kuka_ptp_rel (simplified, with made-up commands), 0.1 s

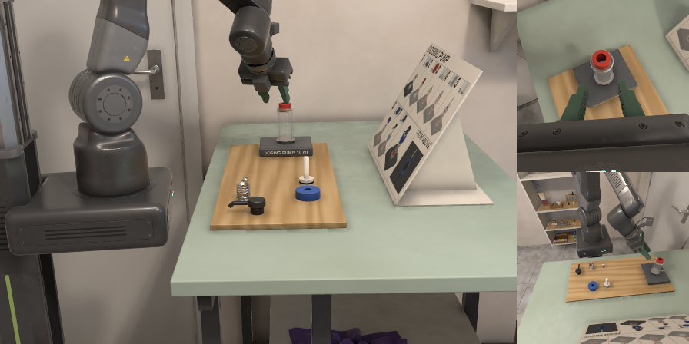R joints -25 20 110 59 29 93, 417 235 161, 28 59 -75, 90 -43 0, 40. Torso joints 492. Camera 279 -1280 475, 6 95 -31, 100 -7 -3

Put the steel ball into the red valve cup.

PTP_REL {A1 3.27, A2 -1.10, A3 2.88, A4 3.15, A5 -0.20, A6 -4.20}
GRIP(34.3)
